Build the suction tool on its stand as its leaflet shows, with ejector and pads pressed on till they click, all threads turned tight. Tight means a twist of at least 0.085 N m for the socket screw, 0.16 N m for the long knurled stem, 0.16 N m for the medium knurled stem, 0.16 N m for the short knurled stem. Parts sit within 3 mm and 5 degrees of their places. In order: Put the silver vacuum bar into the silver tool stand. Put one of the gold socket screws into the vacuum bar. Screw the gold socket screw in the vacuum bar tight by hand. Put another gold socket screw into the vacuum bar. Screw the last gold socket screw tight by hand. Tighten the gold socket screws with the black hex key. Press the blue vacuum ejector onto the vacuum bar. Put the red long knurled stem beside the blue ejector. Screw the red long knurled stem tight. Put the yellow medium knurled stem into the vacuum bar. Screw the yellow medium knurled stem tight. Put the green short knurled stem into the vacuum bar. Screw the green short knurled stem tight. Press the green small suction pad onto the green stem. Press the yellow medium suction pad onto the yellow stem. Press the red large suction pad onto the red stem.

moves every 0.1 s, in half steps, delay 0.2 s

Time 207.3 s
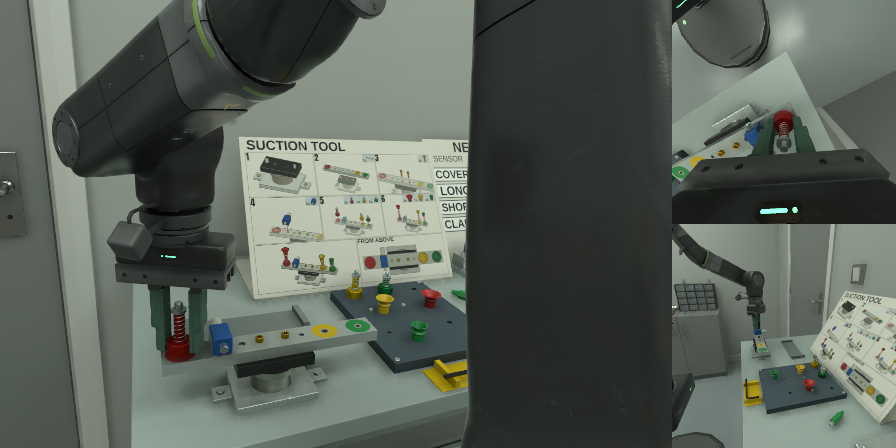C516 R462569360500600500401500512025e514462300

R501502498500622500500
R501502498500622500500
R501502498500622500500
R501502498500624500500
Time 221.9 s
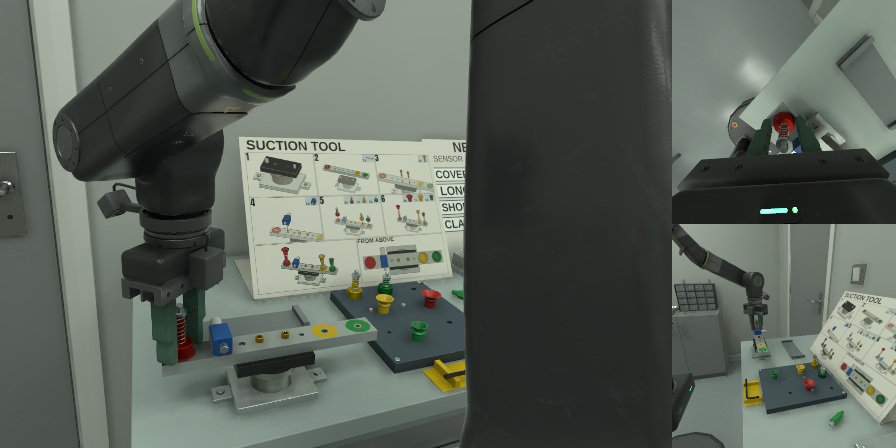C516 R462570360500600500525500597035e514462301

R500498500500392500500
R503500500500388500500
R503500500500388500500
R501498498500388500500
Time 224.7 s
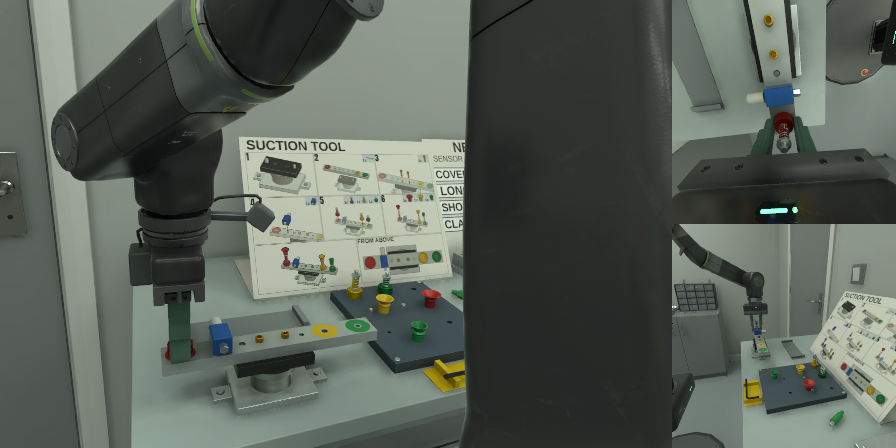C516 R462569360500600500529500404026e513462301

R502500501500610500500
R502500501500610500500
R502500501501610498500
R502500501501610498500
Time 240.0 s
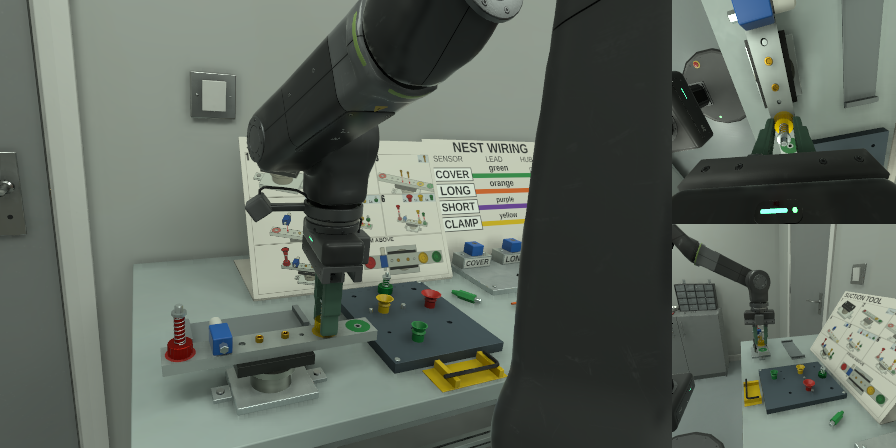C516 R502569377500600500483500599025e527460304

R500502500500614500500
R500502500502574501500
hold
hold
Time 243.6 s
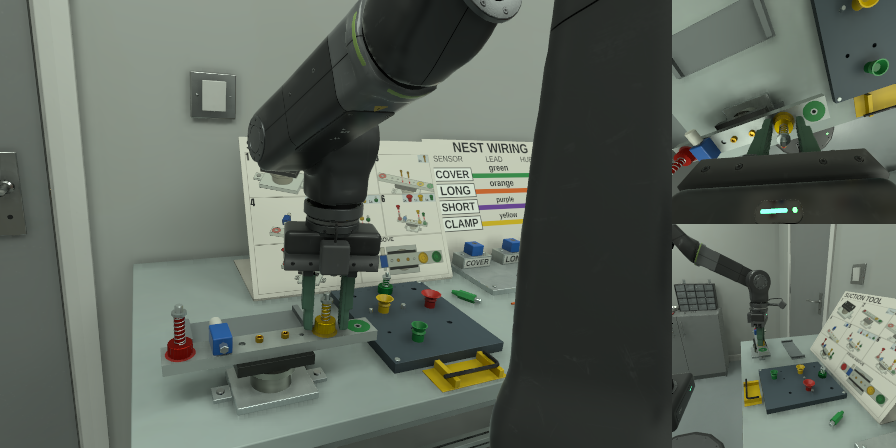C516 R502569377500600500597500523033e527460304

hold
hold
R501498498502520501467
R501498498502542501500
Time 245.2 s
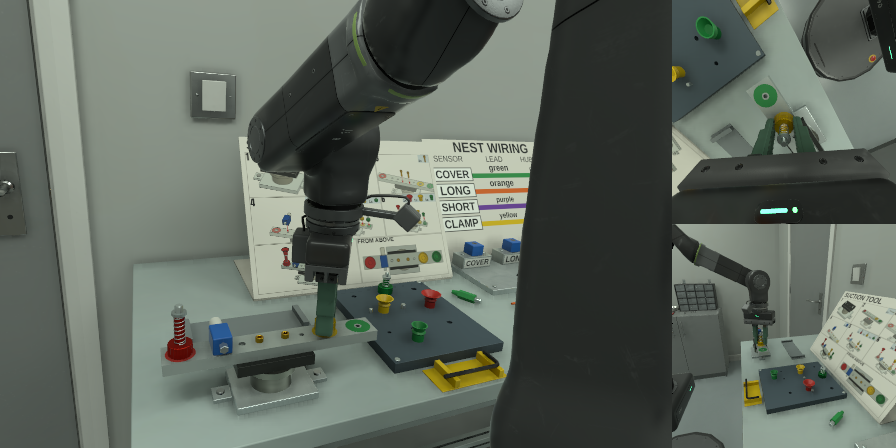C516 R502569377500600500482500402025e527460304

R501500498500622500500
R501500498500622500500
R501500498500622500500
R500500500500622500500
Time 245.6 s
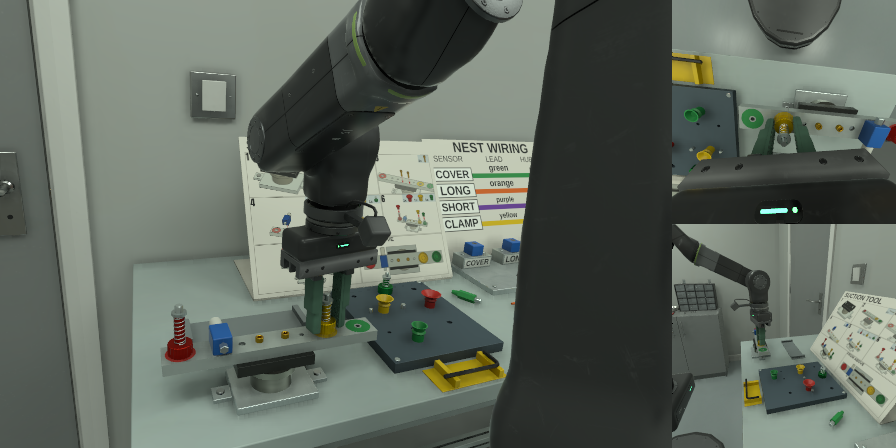C516 R502569377500600500412500452025e527460304

R500500500500620500500
R500500500500620500500
R500500500500622500500
R500500500500622500500
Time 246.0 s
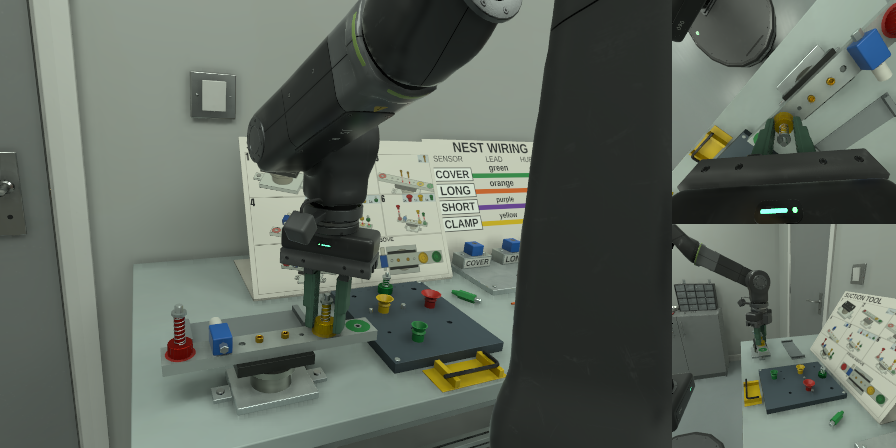C516 R501569377500600500408500539025e527460304

R500500500500622500500
R500500500500622500500
R500500500500622500500
R500500500500620500500
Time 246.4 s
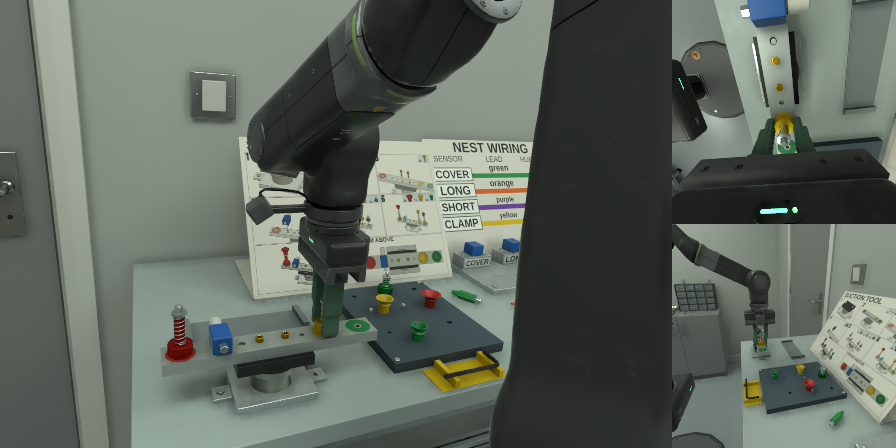C516 R501569377500600500473500596025e527460304

R500500500500620500500
R500500500500614500500
R501500498500572500500
R501500498500526500500
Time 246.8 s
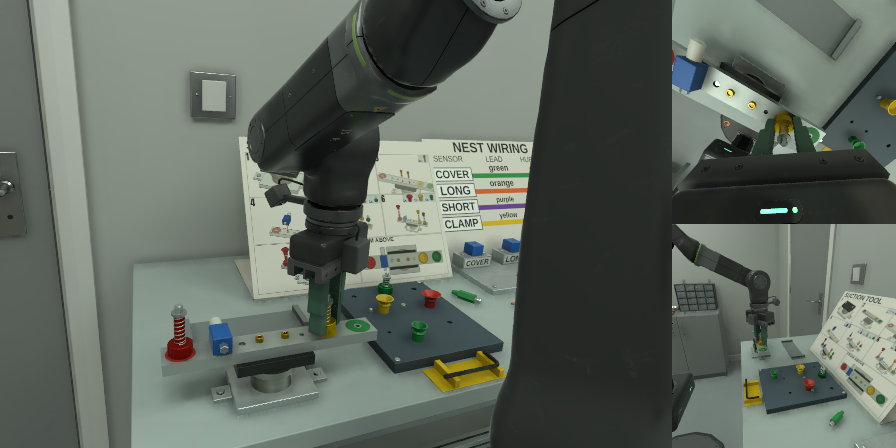C516 R501569377500600500558500582025e527460304

hold
hold
R501500498500482500510
R501500498500460500508
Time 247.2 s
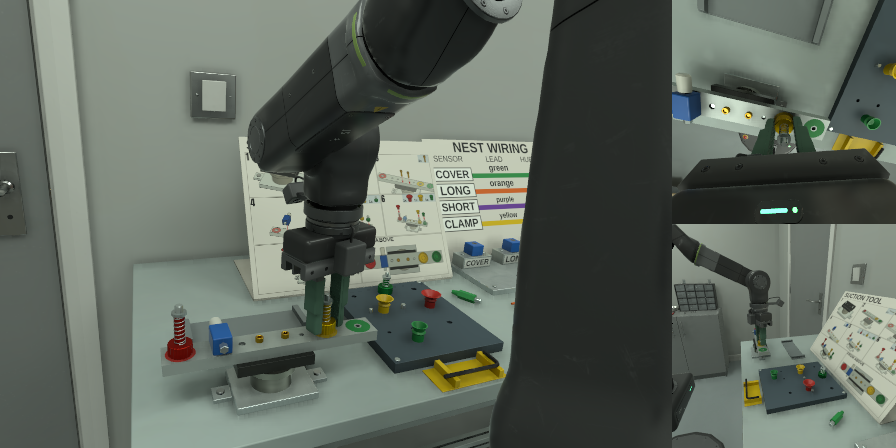C516 R501569377500600500574500567025e527460304

R501500498500436500500
R501500498500414500500
R501500498500396500500
R498498499500386500500
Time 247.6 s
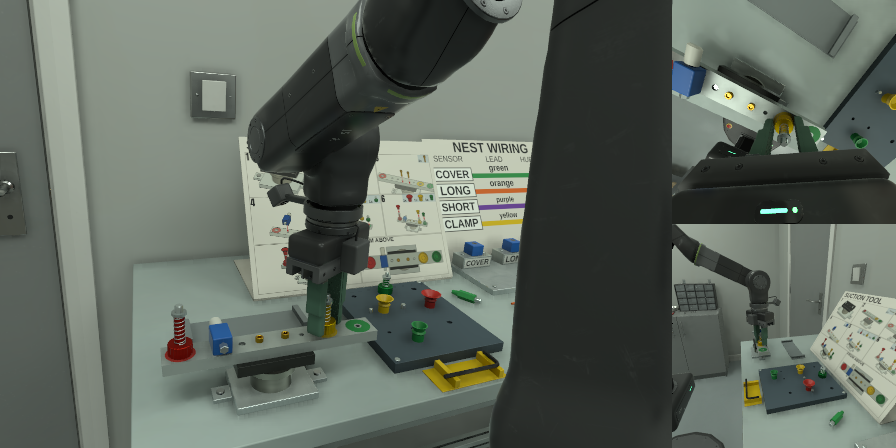C516 R501569377500600500546500589033e527460304

R500498497500380500500
R501500498500378500500
R501500498500378500500
R501498498500380500500
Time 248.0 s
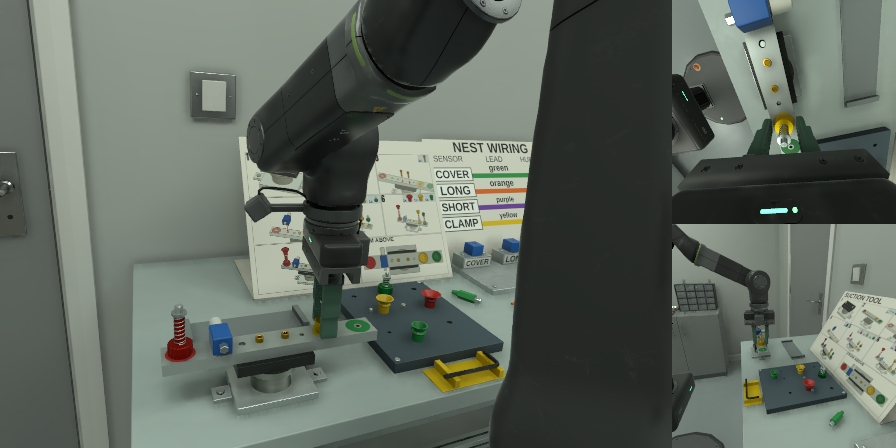C516 R501569377500600500464500593033e527460304

R501498498500380500500
R501500498500378500500
R501500498500378500500
R501498498500378500500
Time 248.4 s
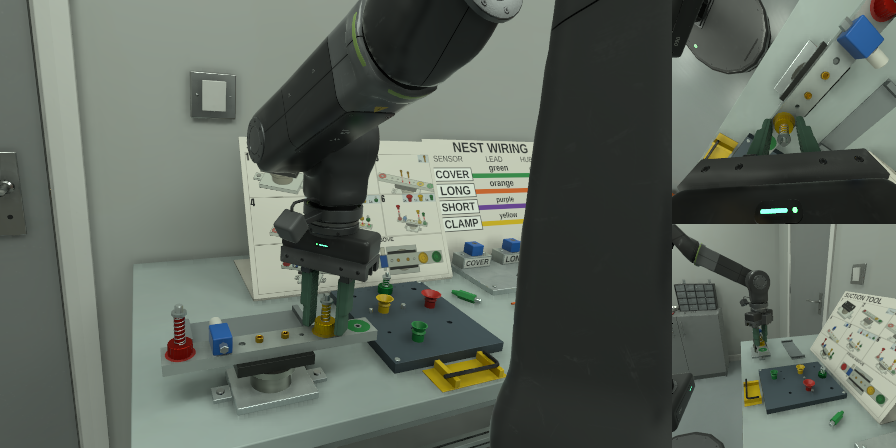C516 R502569377500600500405500530033e527460304

R501498498500380500500
R501500498500380500500
R501500498500378500500
R502498501500378500500
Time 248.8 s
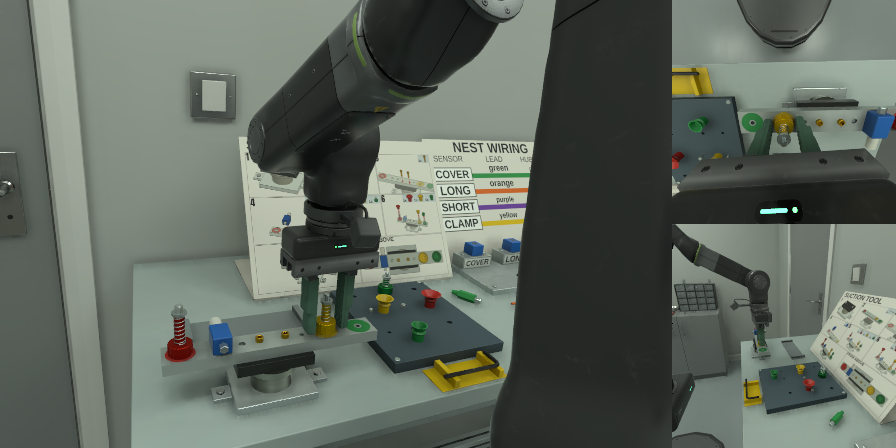C516 R502569377500600500417500444033e527460304

R502498501500378500500
R500500500500378500500
R501500498500380500500
R501500498500380500500
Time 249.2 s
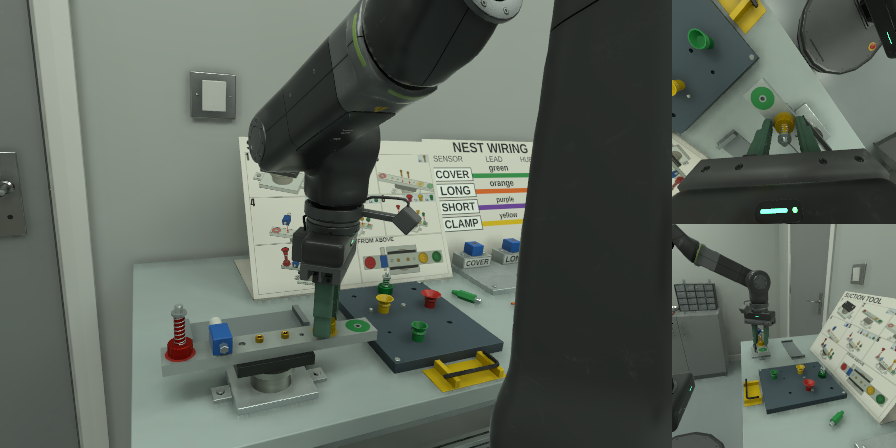C516 R502569377500600500492500400033e527460304

R501498498500378500500
R500498500500378500500
R500498500502378501500
R500500500502380501500
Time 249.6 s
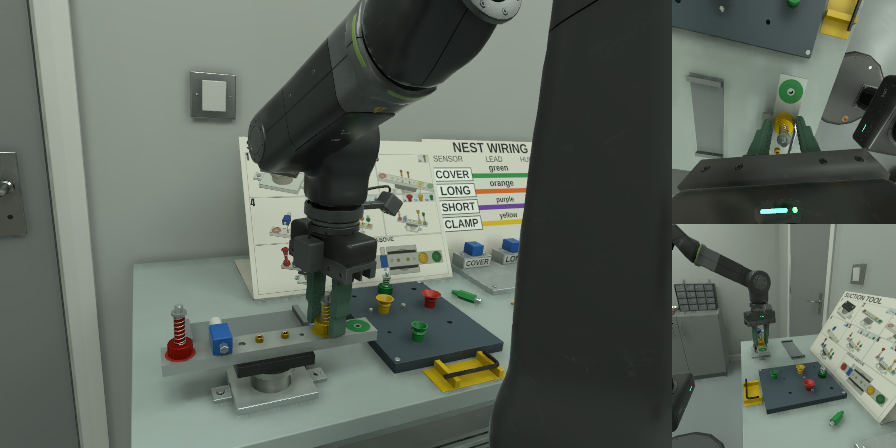C516 R502569377500600500573500432033e527460304

R500500497500380500500
R500500497500386500500
R500498500500428500500
R500498500500474500500
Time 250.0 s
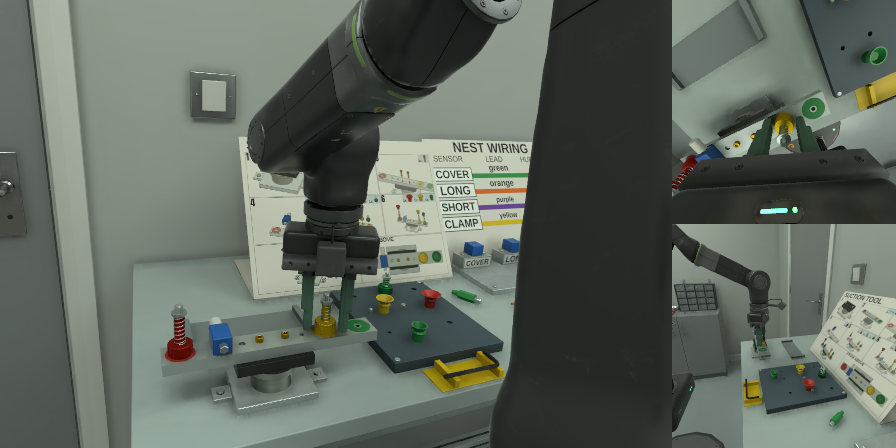C516 R502569377500600500599500514033e527460304

hold
R501500498
R501500498500504500467
R501500498500520500500
R501498498500540500500
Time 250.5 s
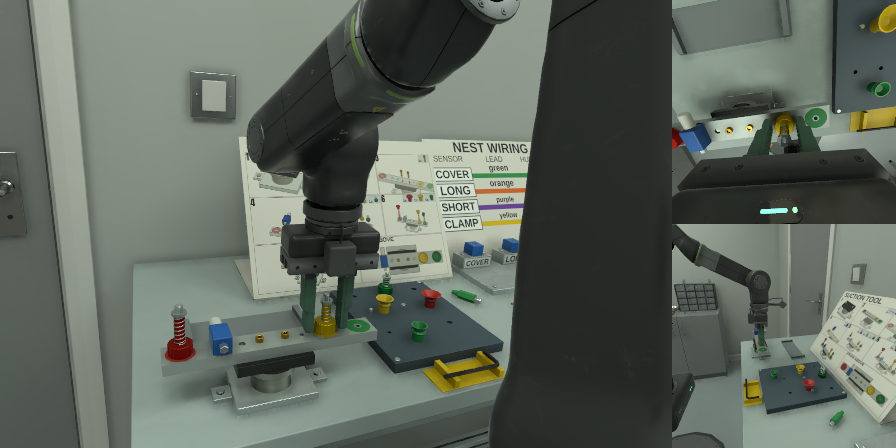C516 R501569377500600500594500535033e527460304

R501498498500564500500
R501498498500584500500
R501498498500602500500
R501498498500614500500
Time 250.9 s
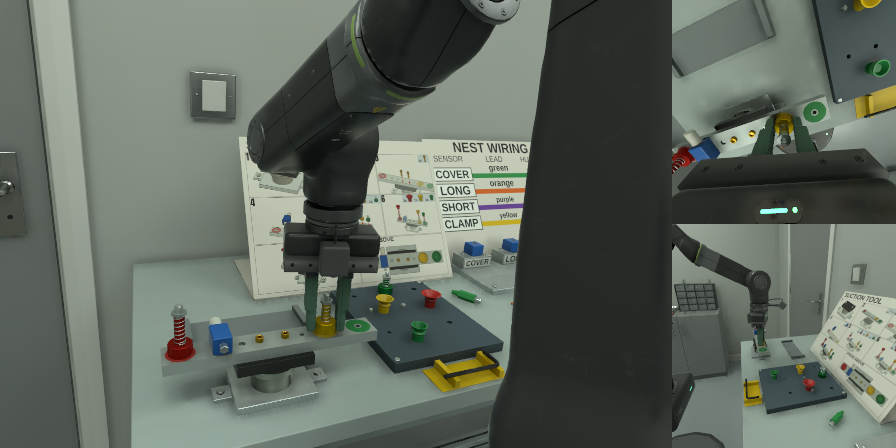C516 R502569377500600500600500507025e527460304

R501498498500620500500
R501498498500622500500
R501498498501622498500
R501498498501622498500
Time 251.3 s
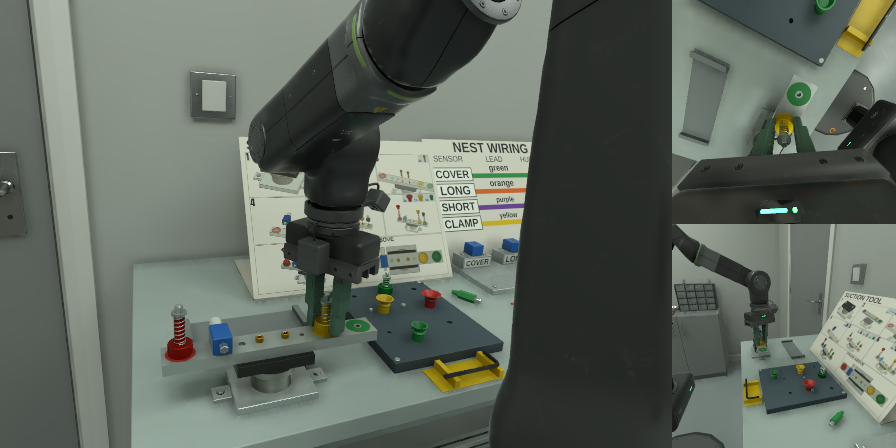C516 R502569377500600500574500433025e527460304

R501498498500620500500
R500498497500620500500
R500498497500622500500
R501498498500622500500
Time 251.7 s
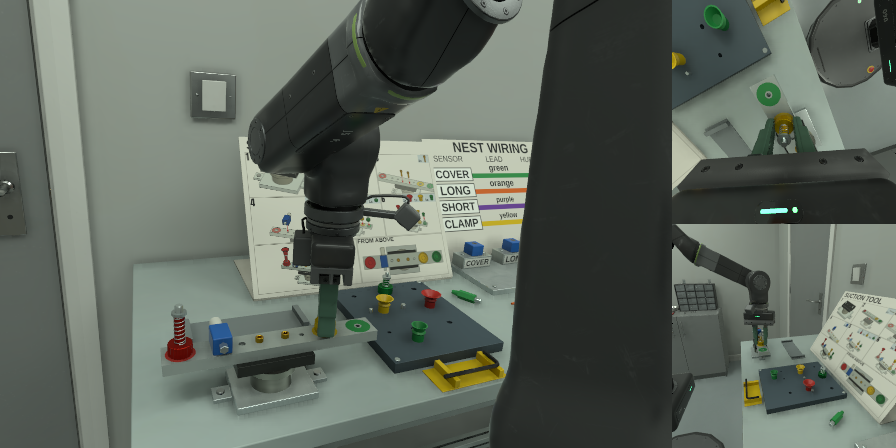C516 R502569377500600500493500400025e527460304

R501498498500622500500
R500498500500622500500
R500498500500622500500
R500498500500620500500
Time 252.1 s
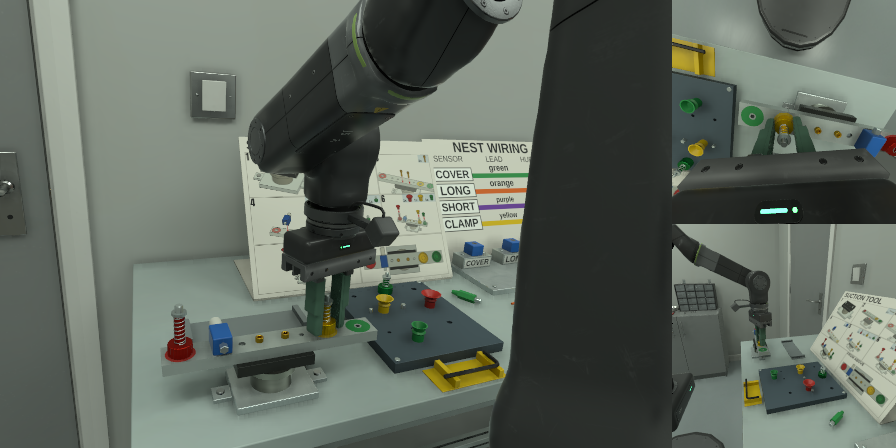C516 R502569377500600500418500443025e527460304

R500498500500620500500
R500498500501622498500
R500498500500622500500
R500498500500622500500
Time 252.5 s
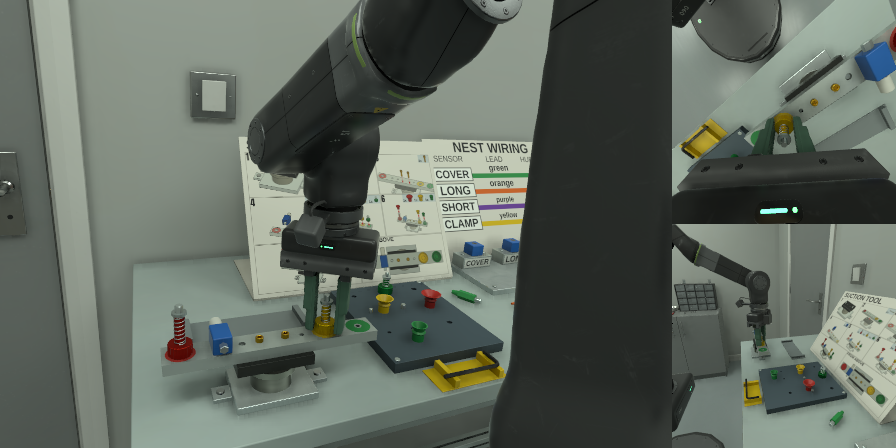C516 R501569377500600500404500528025e527460304

R500498500500622500500
R500498500500622500500
R500498500500620500500
R501498498500620500500
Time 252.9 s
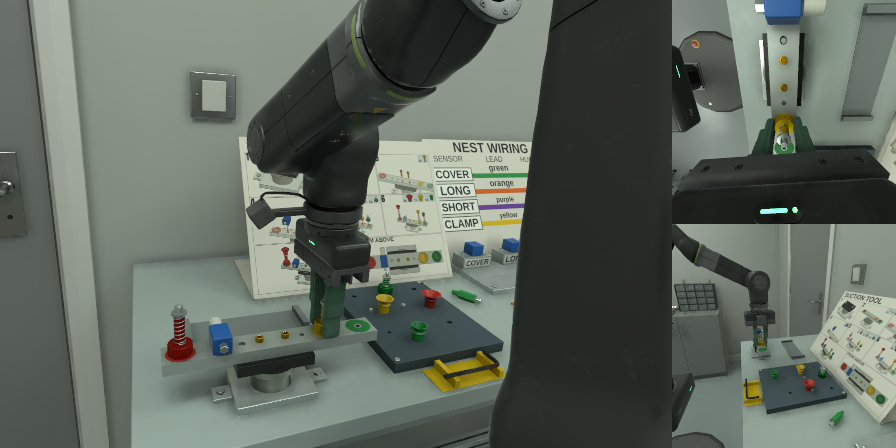C516 R501569377500600500463500593025e527460304

R501498498500622500500
R501498498500614500500
R501498498500572500500
R501498498500526500500
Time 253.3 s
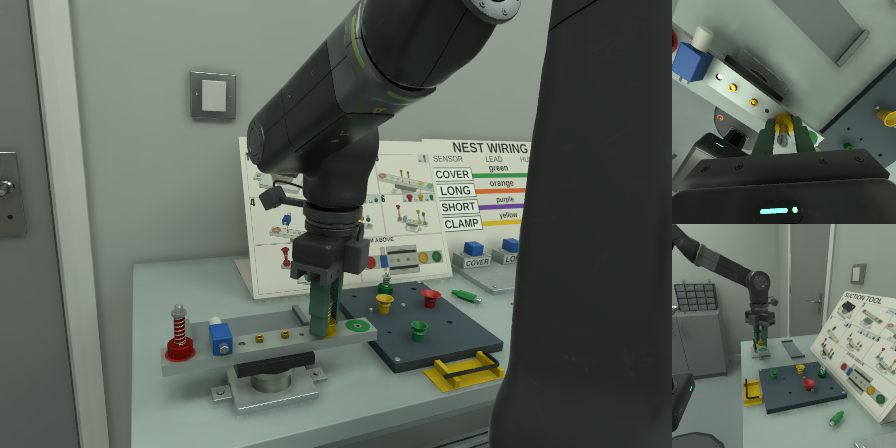C516 R501570377500600500549500587025e527460304

R501498498500504500500
hold
R501498498500498500510
R501498498500482500508
R501498498500460500500
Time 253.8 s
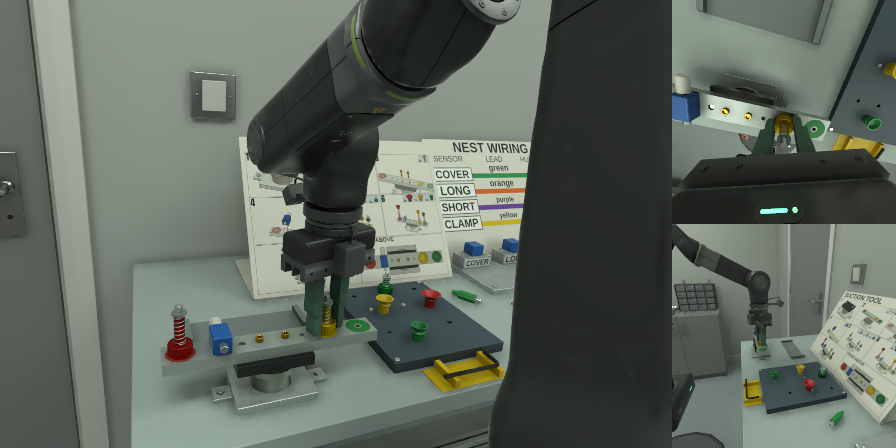C516 R501570377500600500574500567025e527460304

R501500498500436500500
R500500497500416500500
R500500497500400500500
R501498498500392500500
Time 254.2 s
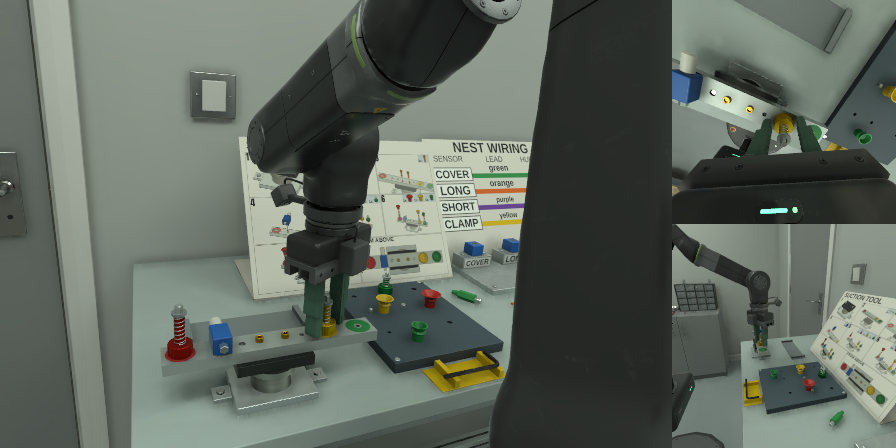C516 R501569377500600500553500585034e527460304

R501498498500390500500
R501498498500388500500
R501500498500388500500
R501500498500388500500
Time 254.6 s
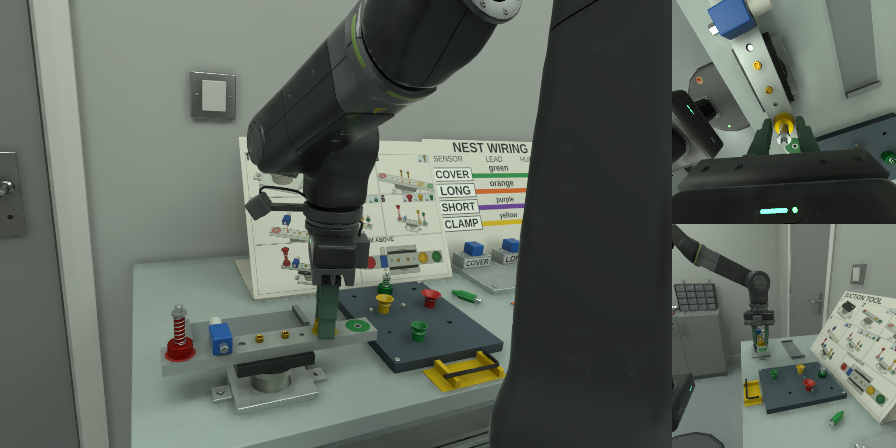C516 R501569377500600500479500598033e527460304

R501500498500388500500
R501498498500388500500
R501498498500388500500
R501498498500388500500
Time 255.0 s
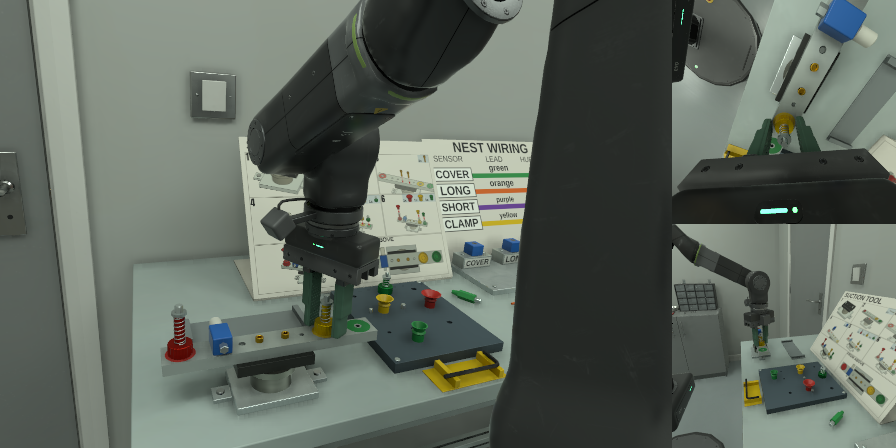C516 R502570377500600500414500550033e527460304

R501500498500388500500
R501500498500388500500
R500500500500388500500
R500498500501388498500
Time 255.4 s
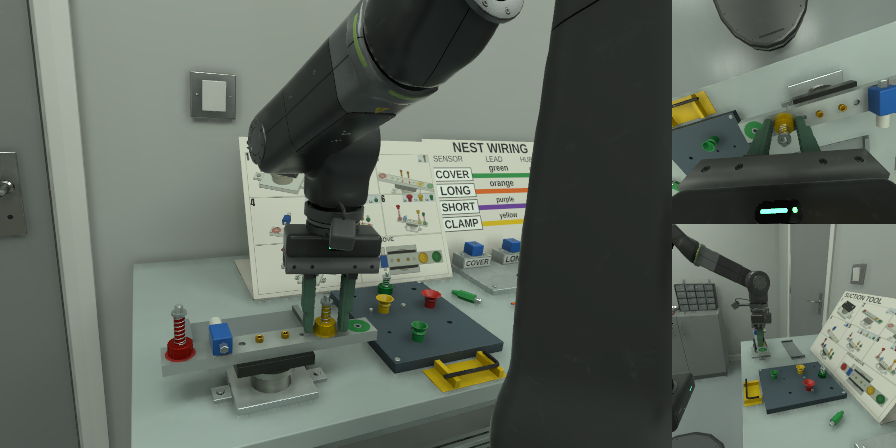C516 R502569377500600500405500470033e527460304

R501498498501388498500
R501498498500388500500
R500500500500390500500
R500500500500396500500
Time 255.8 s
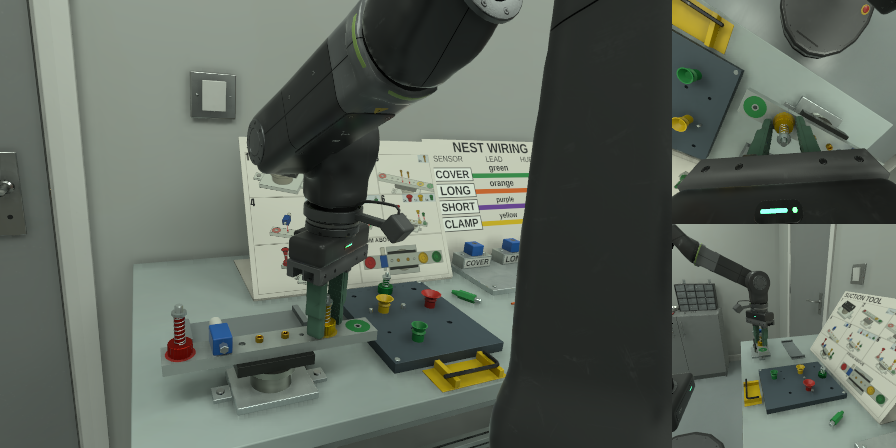C516 R502569377500600500458500409033e527460304

R501500498500434500500
R501498498500476500500
hold
hold
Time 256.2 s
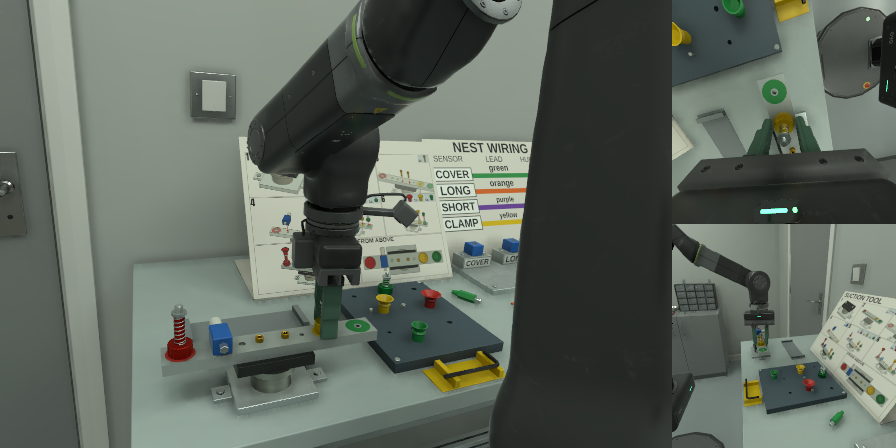C516 R502570377500600500525500403033e527460304

R501500498500520500467
R501500498500542500500
R501500498500564500500
R501498498500584500500
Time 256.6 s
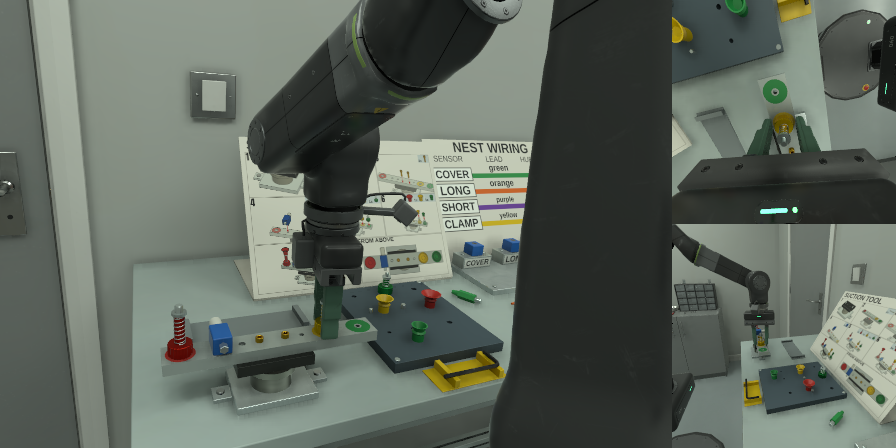C516 R502569377500600500521500402033e527460304

R501498498500598500500
R501498498500606500500
R501498498500610500500
R501498498500610500500
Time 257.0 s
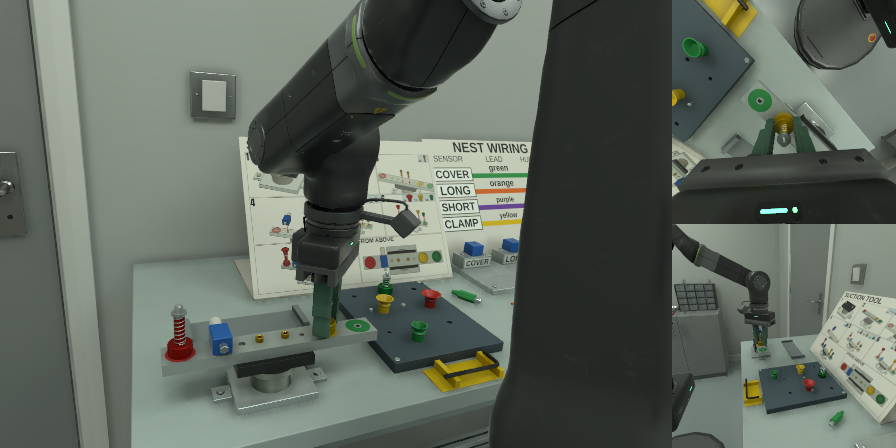C516 R502570377500600500464500407025e527460304

R501498498500610500500
R501498498500610500500
R501498498500610500500
R501498498500610500500
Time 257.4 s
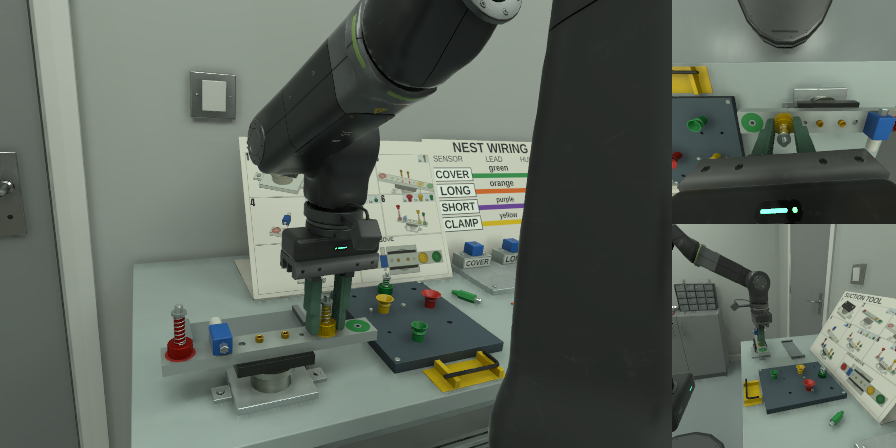C516 R502570377500600500408500462025e527460304

R500498500500610500500
R500498500500610500500
R501498498500612500500
R500498497500614500500
